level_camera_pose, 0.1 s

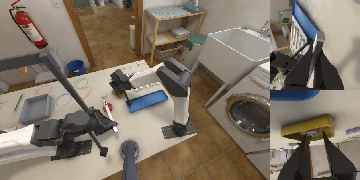R -122 621 461, -49 72 49, -72 0 -70, 28. L -96 512 180, 65 55 52, -48 83 -27, 9. Camera 638, 0 79 61, 100 0 0
R469655365451572549428500430028 L476628295565555552452583473009

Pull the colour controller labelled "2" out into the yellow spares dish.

R470655365452573549428500430028 L477628295566555552452584473000
